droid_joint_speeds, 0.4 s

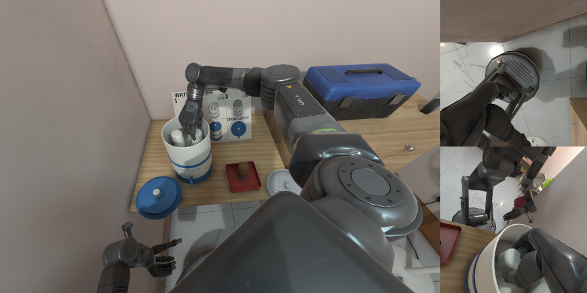R joints 84 42 -96 59 127 -91 -109, 485 -282 249, 0 0 -100, -55 84 0, 26, tips 15 18 124, 15 74 125, 6 43 71, -10 40 63, -21 39 57. L joints 0 11 -31 93 36 -91 114, 241 19 -19, -26 -83 -50, 12 -54 83, 96, tips 15 12 123, 21 -106 124, 4 -106 125, -13 -107 122, -28 -104 102. Torso joints 386. Base. Head -39 50. Camera 52 -50 734, 50 -41 -76, -63 -77 0

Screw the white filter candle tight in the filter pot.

[0.06, 0.62, -0.12, 0.93, -0.21, 1.32, 1.77, 0.89, -0.001, 0.003, 0.000, 0.000, -0.004, 0.001, 0.000, 0.000, -0.007, 0.000, 0.000, -0.007, -0.001, 0.001, -0.006, 0.00, 0.00, 0.00, 0.00, 0.00, 0.00, 0.00, 0.00, 0.000, 0.000, 0.000, 0.000, 0.000, 0.000, 0.000, 0.000, 0.000, 0.000, 0.000, 0.000, 0.000, 0.000, 0.000, -0.001, 0.000, 0.000, 0.000, 0.00, 0.00]
